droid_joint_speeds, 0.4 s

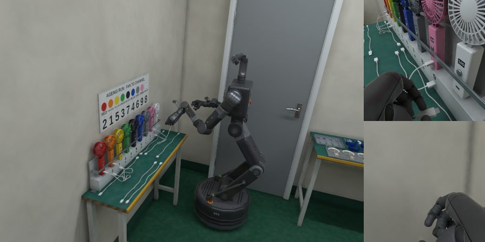R joints -14 13 -1 130 -11 -47 68, 438 -247 160, 67 33 -67, 66 -67 34, 12, tips 17 28 106, 18 66 108, 7 44 74, -10 40 66, -21 39 60. L joints 31 3 -37 88 -28 -103 116, 547 138 110, 50 -5 -87, -15 -99 -2, 2, tips 18 -34 107, 19 -57 108, 7 -45 65, -10 -43 58, -21 -41 52. Torso joints 352. Base. Camera -199 2122 1023, 27 -88 -38, -94 -32 7

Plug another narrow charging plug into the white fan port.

[0.00, 0.00, 0.00, 0.00, 0.00, 0.00, 0.00, 0.88, 0.000, 0.000, 0.000, 0.000, 0.000, 0.000, 0.000, 0.000, 0.000, 0.000, 0.000, 0.000, 0.000, 0.000, 0.000, 0.22, -0.14, 0.10, -0.60, -0.06, 0.04, 0.39, 1.00, 0.000, 0.000, 0.000, 0.000, 0.000, 0.000, 0.000, 0.000, 0.000, -0.001, 0.001, 0.004, 0.000, 0.000, 0.000, -0.001, 0.000, 0.000, 0.000]
